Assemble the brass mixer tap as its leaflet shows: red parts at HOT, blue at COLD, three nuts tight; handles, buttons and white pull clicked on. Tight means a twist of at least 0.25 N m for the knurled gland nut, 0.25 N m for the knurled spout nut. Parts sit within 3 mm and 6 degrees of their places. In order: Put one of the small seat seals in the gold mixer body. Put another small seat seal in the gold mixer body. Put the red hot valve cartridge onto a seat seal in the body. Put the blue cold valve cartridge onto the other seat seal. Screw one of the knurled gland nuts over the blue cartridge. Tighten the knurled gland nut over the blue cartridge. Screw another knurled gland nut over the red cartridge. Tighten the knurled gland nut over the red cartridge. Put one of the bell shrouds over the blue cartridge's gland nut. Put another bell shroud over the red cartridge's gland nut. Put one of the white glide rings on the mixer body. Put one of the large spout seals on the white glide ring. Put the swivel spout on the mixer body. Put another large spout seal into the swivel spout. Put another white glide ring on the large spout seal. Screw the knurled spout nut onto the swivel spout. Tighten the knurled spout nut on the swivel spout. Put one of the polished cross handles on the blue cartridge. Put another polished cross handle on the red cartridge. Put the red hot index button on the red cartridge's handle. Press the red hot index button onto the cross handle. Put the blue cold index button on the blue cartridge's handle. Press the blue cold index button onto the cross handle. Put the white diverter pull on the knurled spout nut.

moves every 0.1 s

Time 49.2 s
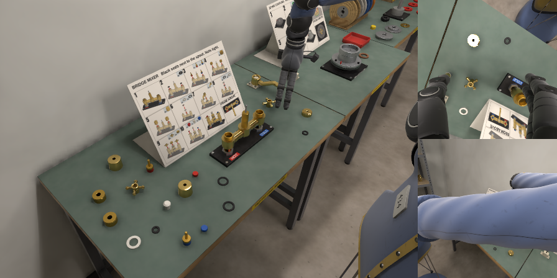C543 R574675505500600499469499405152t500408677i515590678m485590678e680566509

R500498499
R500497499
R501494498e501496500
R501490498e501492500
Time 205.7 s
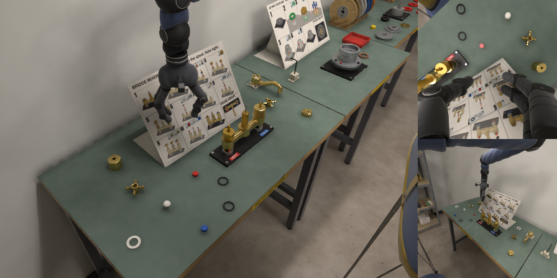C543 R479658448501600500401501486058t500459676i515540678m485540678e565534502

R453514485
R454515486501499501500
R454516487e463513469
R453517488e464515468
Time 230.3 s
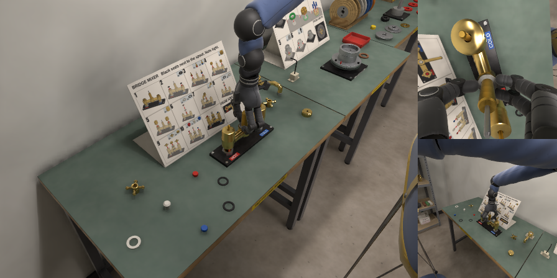C543 R534688470500600500545500411028t500473658i515524660m485524660e612550524

Rt500502500i500496498m500496498
hold
hold
Rt500501500i500498499m500498499
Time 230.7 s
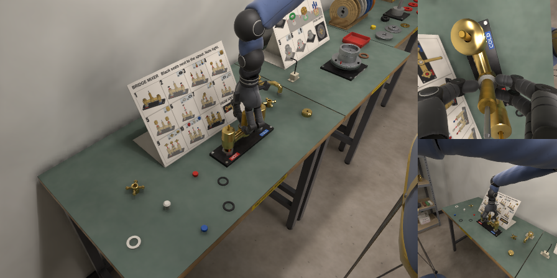C543 R534688470500600500545500411029t500472658i515524660m485524660e612550524

Rt500500499i500500501m500500501
Rt500499500i500502500m500502500
Rt500497500i500503500m500503500
Rt500495500i500505500m500505500
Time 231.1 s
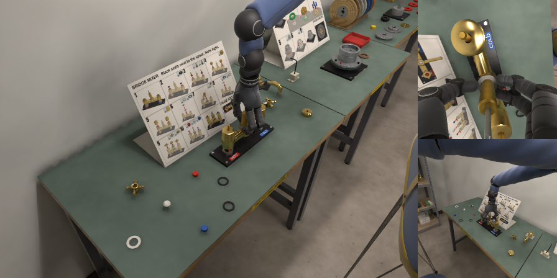C543 R534688470500600500545500411031t500472658i515525660m485525660e612550524

R500499498t500492500i500509500m500510500
Rt500495500i500509500m500510500
Ri500505500m500508500
R500492498m500502500e500494500
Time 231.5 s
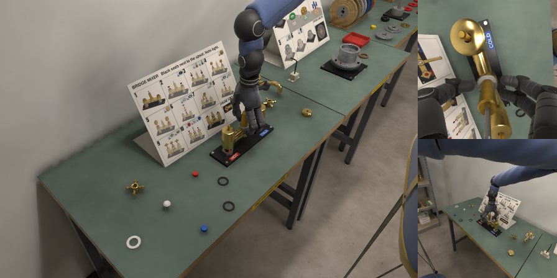C543 R534688470500600500545500411046t500465658i515534660m485535660e612550524

R500482498m500499500
R500473498
R501468499
R501467499
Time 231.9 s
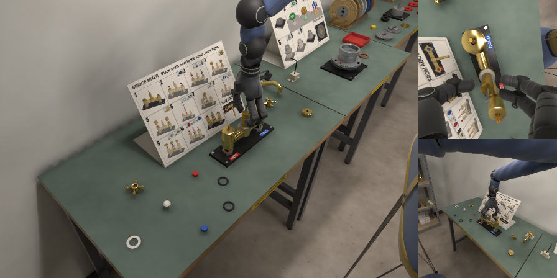C543 R534676470500600500545500411046t500465658i515534660m485534660e615544524

R500467498e506483501
R499468497
R499468496
R497474490500498499500
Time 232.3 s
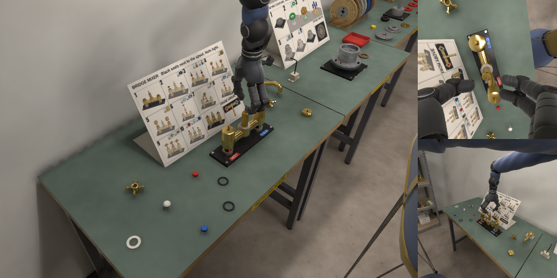C543 R534663469500600500545500411046t500465658i515534660m485534660e617537525

R492483480500497500500
R487495468500494500500e473497494
R484505459500491499500e460502490
R482513454500488499500e455508488
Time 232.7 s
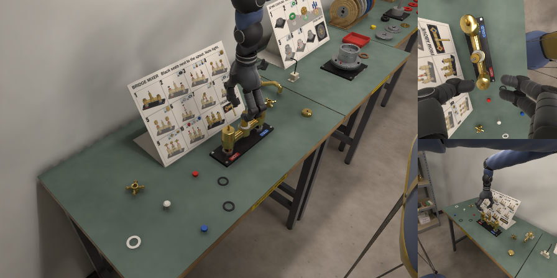C543 R529661457500600500553500415046t500465658i515534660m485534660e605535521

R482518454500487500500e455511486
R483522456500488500500
R485526458500488500500
R485530460500490501500
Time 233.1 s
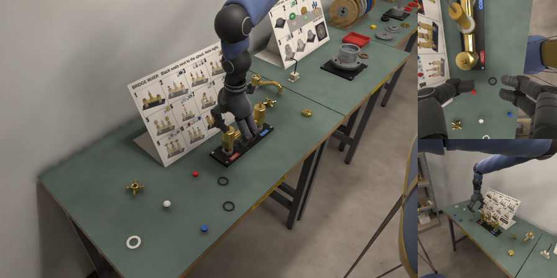C543 R520673436501600501570500428046t500465658i515534660m485534660e583541513

R486534463499494501500e465526481
R488537469499497501500
R491541475
R495538483
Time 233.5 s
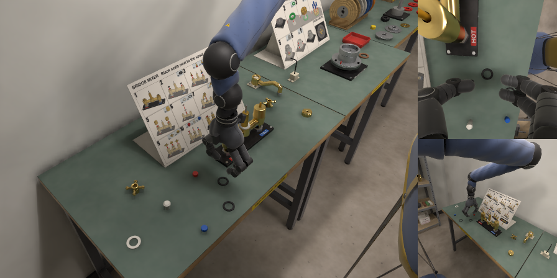C543 R515691423501600500573499431046t500465658i515534660m485534660e568554505

R498530491500500501500
R500518496
R501507499e501504500
hold
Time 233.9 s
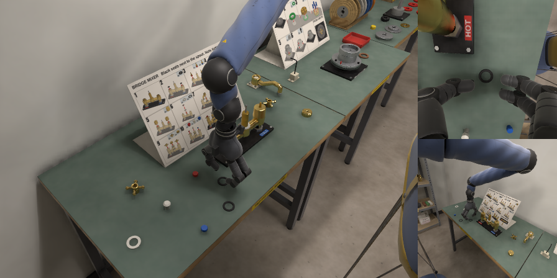C543 R515698422500600500573500431046t500465658i515534660m485534660e566560503

hold
R500509501
R500520502
R501523501
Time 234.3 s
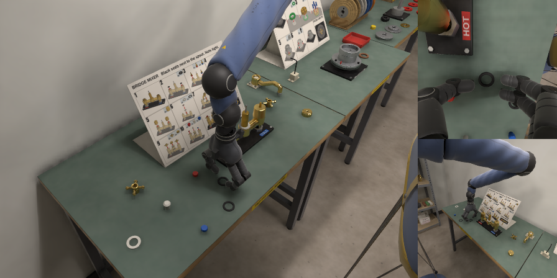C543 R515702423500600500573500431046t500465658i515534660m485534660e566563502

R500519500
R500511499
R500503499
Rt500499501
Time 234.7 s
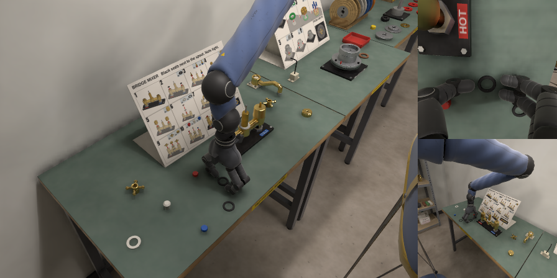C543 R515708423500600499573500431046t500465658i515533659m485533659e566567502

Rt500501500i500499500m500499500
Rt500503500i500498500m500498500
R501500499501500500500
R501500499t500503499i500497500m500496500
Rt500503499i500497500
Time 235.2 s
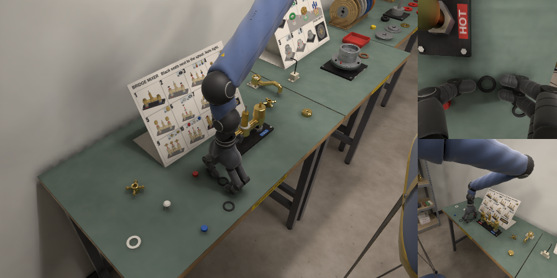C543 R515708423500600500573500431041t500468658i515531659m485531659e566567501

Rt500502500
Rt500502500i500498500m500498500
Ri500498500m500498500
hold
Rt500501500
Rt500502500i500498500m500499500
Rm500499500
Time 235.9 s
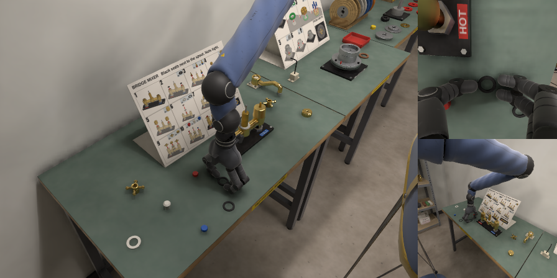C543 R515708423500600500573500431034t500471657i515527659m485528659e566567501

Rm500498500
Rt500501500
Rt500501500i500499500
hold
Rt500501500m500499500
Ri500498501
Rm500499501
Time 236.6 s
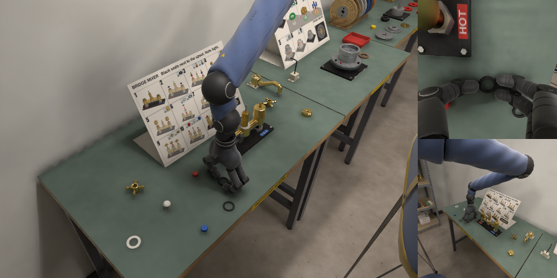C543 R515708423500600500573500431030t500473657i515525659m485525659e566567501

Rt500501500
Rt500502500m500498500
Ri500499500m500498500
Rt500502500
Ri500498500m500498500
hold
Rt500502500
hold
Rm500497500
Ri500498500
R500500499
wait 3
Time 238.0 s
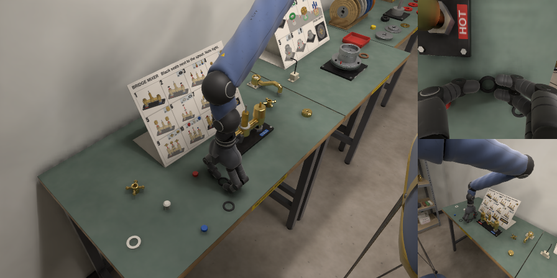C543 R515708423500600500573500431027t500474658i515524660m485524660e566567501

R500492499
R500482499
R501469500e504480506
R502459502e507472509
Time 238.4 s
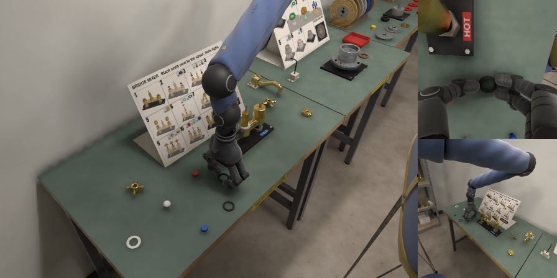C543 R515701423500600500573500431027t500474658i515523660m485524660e567562503

R504452507e513466513
R506449512t500503499m500497499e519467515
R509451520e526466518
R512455526
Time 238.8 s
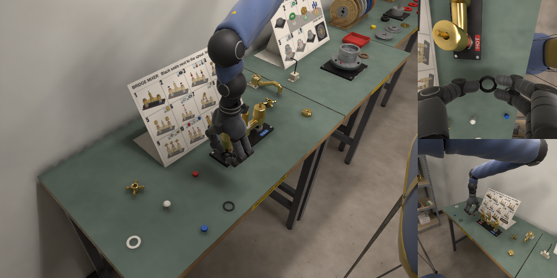C543 R517680429499600500573501431027t500474658i515523660m485524660e574547509

R515459532
R517465538
R519472542e549480520
R520477544e552484519
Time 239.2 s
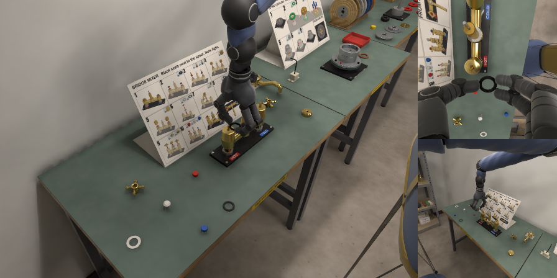C543 R524665446499600500573501431027t500474658i515523660m485524660e594536518

R520482545e551491516
R520488544e548496513
R516496537e541499511
R512504527e528502507
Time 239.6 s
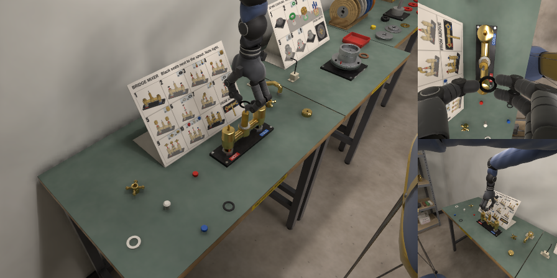C543 R533660465500600500573500431027t500474658i515523660m485524660e614534524

R506513515
R502519504
R501520499
R500516498
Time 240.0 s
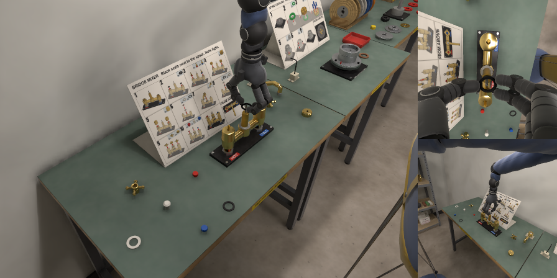C543 R534667470501600500573500431026t500474658i515523660m485524660e616537524

R501509498
hold
hold
hold
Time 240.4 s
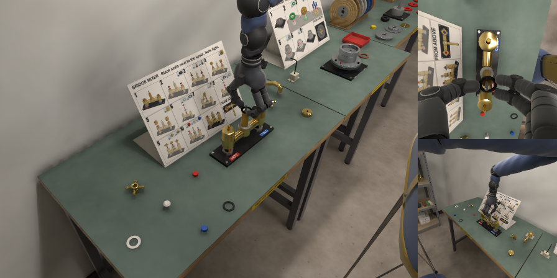C543 R534670470500600500572500431026t500474658i515523660m485524660e615539524

hold
hold
hold
R499499498
hold
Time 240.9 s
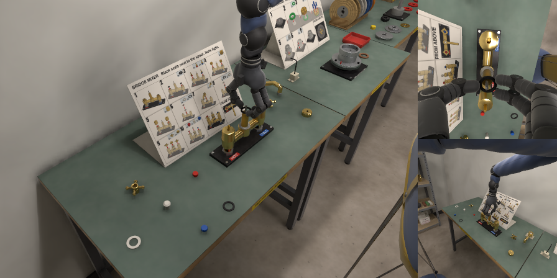C543 R534670469500600500573500431026t500474658i515523660m485524660e615539524

hold
R501498499
hold
R501499499
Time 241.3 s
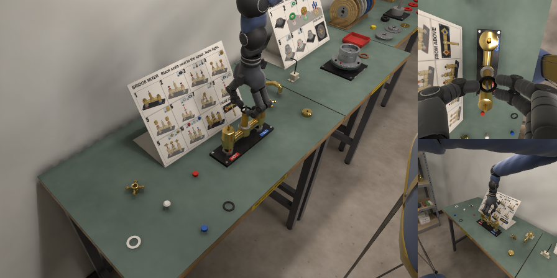C543 R534670470500600500573500431026t500474658i515523660m485524660e615539524

R500501500
R500502501
R500503500
R500505499
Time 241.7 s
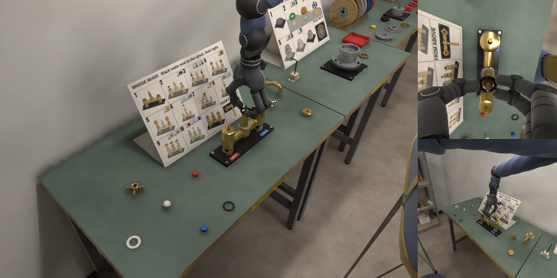C543 R534672470500600500573500431026t500474658i515523660m485524660e615540524

R501505498
R501507498
R500510499
R500513499e499507500
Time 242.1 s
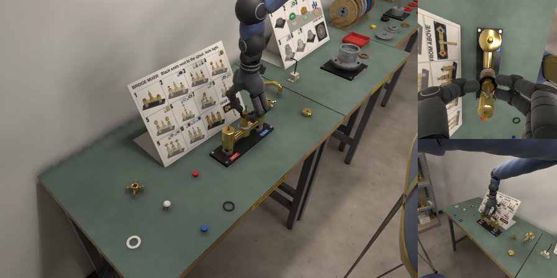C543 R534676470500600500573500431026t500474658i515523660m485524660e614542524

R501515499e498508500
R501516499e498509500
R501515499500500501500e501509500
R500512499
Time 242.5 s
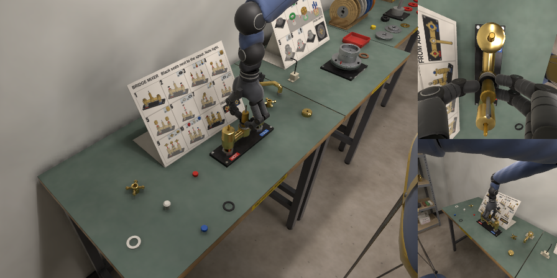C543 R534683470500600500573500431026t500475658i515523660m485524660e613545524

R501507499
R501506498t500503499m500496498
R500504498
R500502499
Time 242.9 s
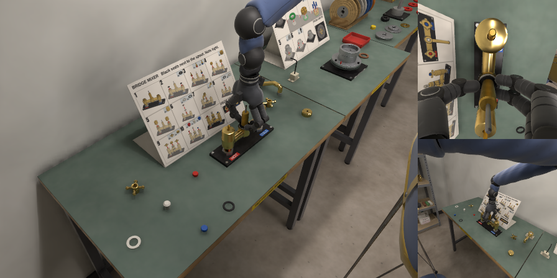C543 R534686470500600500573500431026t500475658i515523660m485524660e612547524

R500500499
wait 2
Rt500501499i500499500m500498499
Rt500501500i500499500m500499500
Rt500498500i500502500m500502500
Rt500497500i500503500m500503500
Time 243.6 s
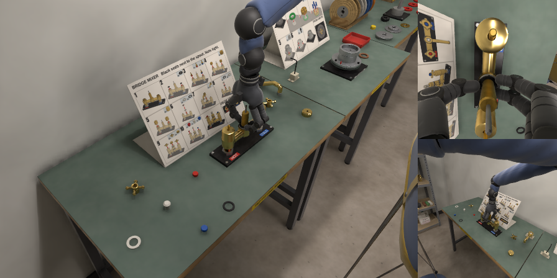C543 R534686470500600500573500431027t500474658i515523660m485524660e612547524

hold
Rt500498500i500502500m500503500
hold
Ri500501500
R501492498i500501500
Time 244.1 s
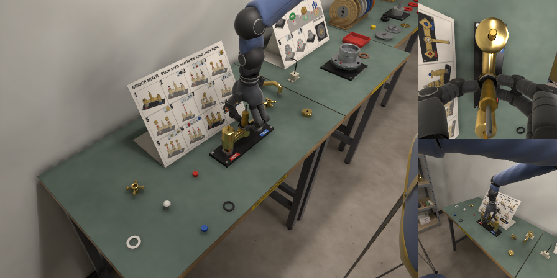C543 R534687470500600500573500431033t500471658i515526660m485528660e612547524

R501481498
R500472498
R500468498
R501467499e507482501
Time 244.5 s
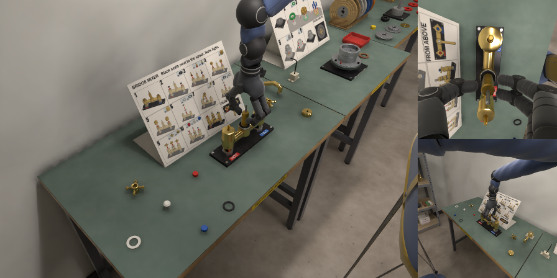C543 R534676470499600500573501431033t500471658i515527660m485528660e615543524

R500466499
R500468500
R502471504500501499500
R506478514500505499500
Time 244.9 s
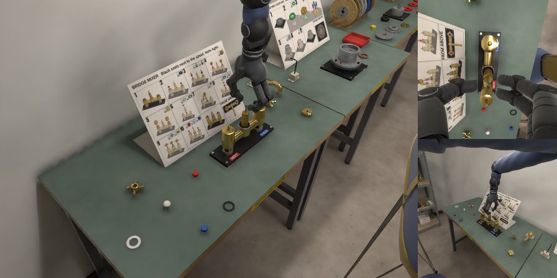C543 R534664471499600500572501431033t500471658i515527660m485528660e619535525

R511486528500510500500
R515494539499516500500e538499505
R517500547499522500500
R517504548500526501500
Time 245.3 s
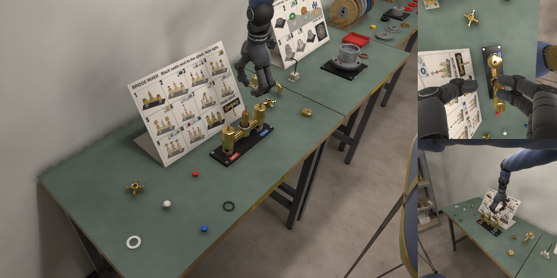C543 R540660488499600499554500416033t500471658i515527660m485528660e634535527

R517507548500528501500
R516508548500529501500e534508501
R517510547500531501500e531507500
R518512547501532501500e527510499
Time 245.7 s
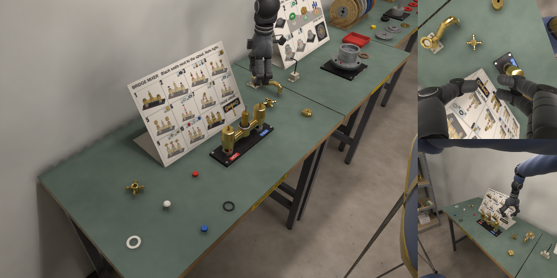C543 R547664509497600499512499401033t500471658i515527660m485528660e649538527

R517513547501532502500e525509499
R516513547501531502500e522508499
R517514547502530501500
R517518545502528501500
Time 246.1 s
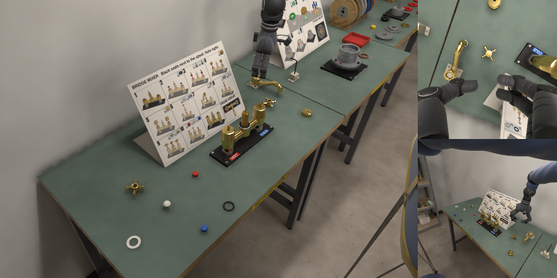C543 R554671531495600501465499406033t500471658i515527660m485528660e658542527

R516518545501526501500
R516521543501522501500
R515523540502518501500
R512524531502512501500e495508501
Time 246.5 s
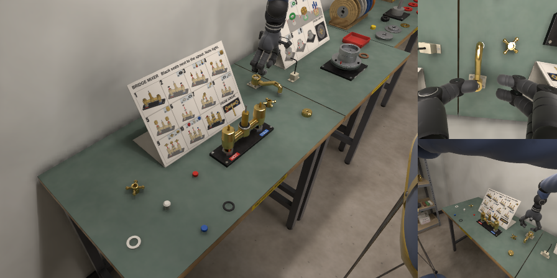C543 R560681551495600503435499424033t500471658i515527660m485528660e661547526

R507522519
R503514508
R501505501
hold
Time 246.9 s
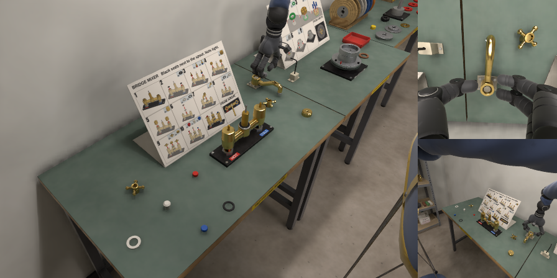C543 R562688557495600504432499427033t500471658i515527660m485528660e659548527

hold
hold
hold
R499508497
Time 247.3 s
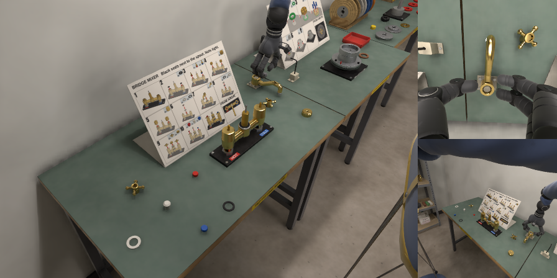C543 R562688556495600505432500427033t500471658i515527660m485528660e659548527

R498518496500501500500
R499523496
R500523498
R500521498
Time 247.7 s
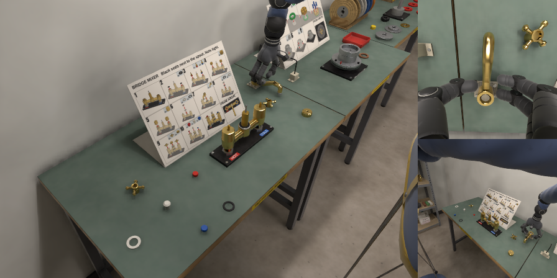C543 R561698556495600504431500427033t500471658i515527660m485528660e655552527

R500517498
R501509498e492502500
Re495499500
hold
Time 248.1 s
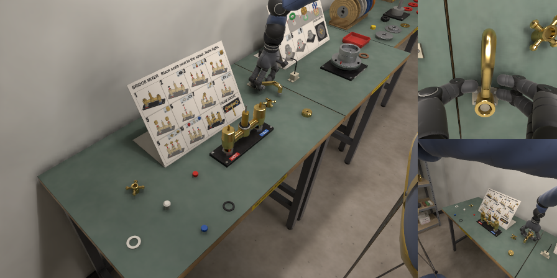C543 R561703556495600504431500427033t500471658i515527660m485528660e652553527

hold
hold
hold
Rt500505500i500495500m500495500
hold
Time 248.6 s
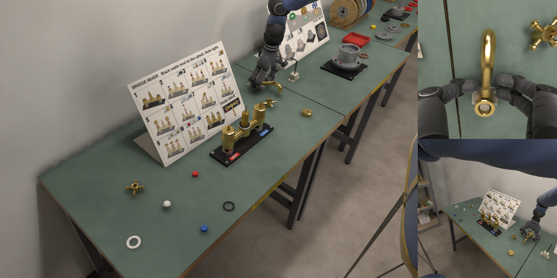C543 R561703555495600504431499427032t500472658i515526660m485527660e652553527

Rm500495500
Rt500503500i500495500m500495500
Ri500495500m500495500
Rt500502500m500495500
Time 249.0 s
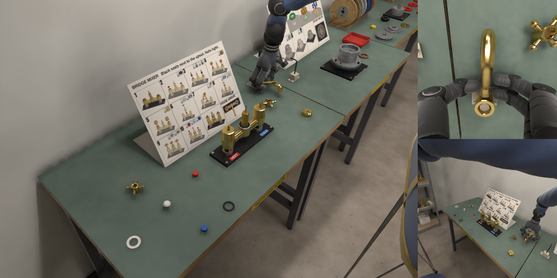C543 R561703555495600504431499427020t500477658i515519660m485520660e653553527

Rt500503500i500495500m500495500
Rt500504500i500495500m500495500
Rt500498500i500495500m500495500
Ri500500501m500495500
